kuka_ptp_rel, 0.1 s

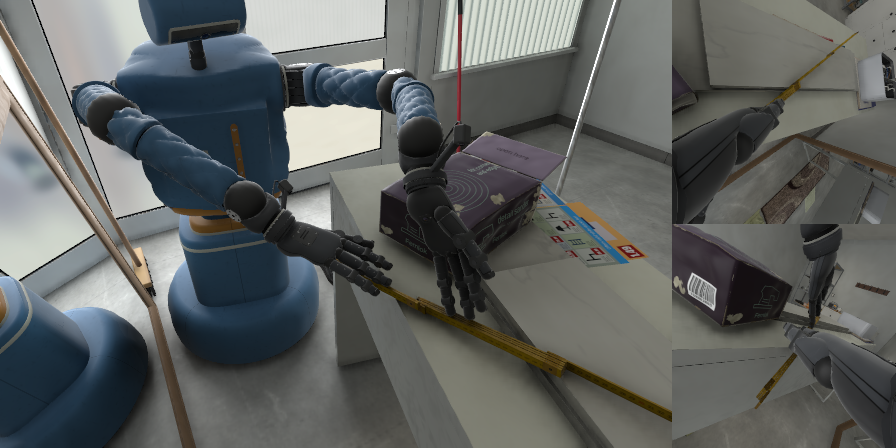R joints 127 -14 -132 53 -27 12 174, 720 210 737, 2 38 -93, 71 65 28, 28, tips 58 103 74, 33 143 96, 6 152 103, -22 144 97. L joints 123 35 -99 56 89 -43 141, 908 283 877, 74 -64 -22, -27 -58 76, 27, tips 58 -103 74, 33 -140 100, 6 -152 101, -22 -143 99. Torso joints 86. Camera 1303 61 1264, -80 19 -57, 25 97 -2

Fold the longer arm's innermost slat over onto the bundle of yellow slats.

R: PTP_REL {A1 0.32, A2 0.06, A3 -0.02, A4 0.17, A5 0.21, A6 0.10, A7 0.00}
R: GRIP(28.7)
R: SET_middle({middle_x 0.0, middle_y 1.0, middle_z -1.1})
L: GRIP(26.4)
L: SET_ring({ring_x 0.0, ring_y 0.0, ring_z -1.1})
